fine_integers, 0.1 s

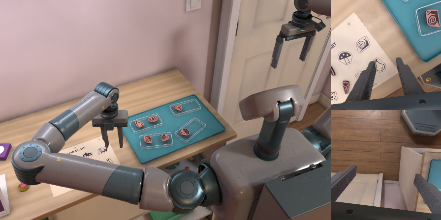R 455 -395 317, 0 0 -100, 0 100 0, 128. L 487 352 89, 0 1 -100, -37 -93 -1, 46. Base. Camera -389 473 1073, 68 -27 -68, -37 -93 0
45540,-39460,31664,31,31414,-10,12800,48710,35206,8908,-30777,5915,3,4554,0,0,0

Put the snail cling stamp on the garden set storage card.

45540,-39460,31660,31,31412,5,12800,49967,28436,8708,-31055,4855,-4,4554,1,1,0
